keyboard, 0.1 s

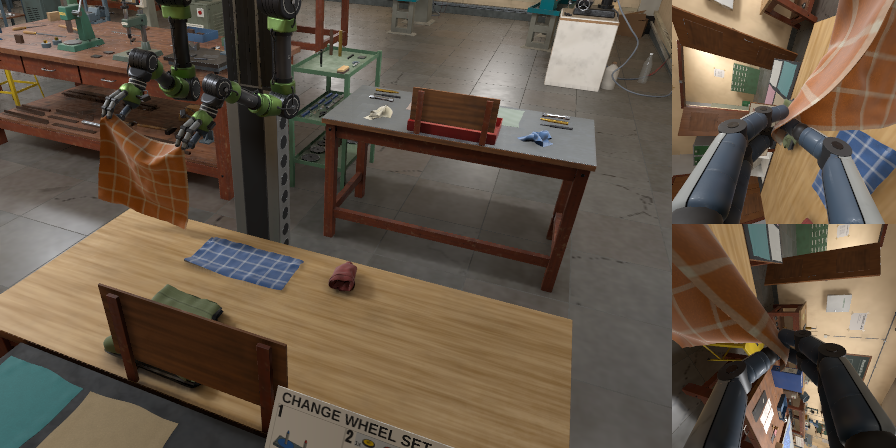R -735 632 1657, -41 31 -86, -12 -95 -29, 0, tips 0 -3 144, 12 2 147, -12 4 147. L -472 685 1551, -41 36 -84, -3 91 41, 0, tips 0 4 145, 12 -3 146, -12 -1 146. Base. Camera 1832, 2 53 85, 100 -3 0

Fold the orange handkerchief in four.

R> f5 w3 q1 L> d3 r4 w2 k1 l2
